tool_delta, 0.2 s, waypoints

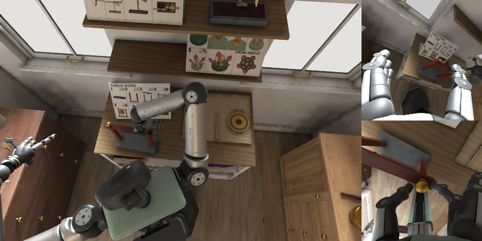R -210 1158 432, 0 100 0, 94 0 33, 37, tips 0 -28 145, 23 101 131, 0 27 147, -23 102 129. L -677 974 315, 20 58 79, 91 -42 7, 126, tips 0 76 145, 23 -74 147, 0 -74 147, -23 -74 147. Base. Camera 1479, 0 92 39, 100 0 0

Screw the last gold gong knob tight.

R500500500500500447501t500500500i500503498m500500500r500499500 L500500500i500500500m500500500r500500500 B500500500
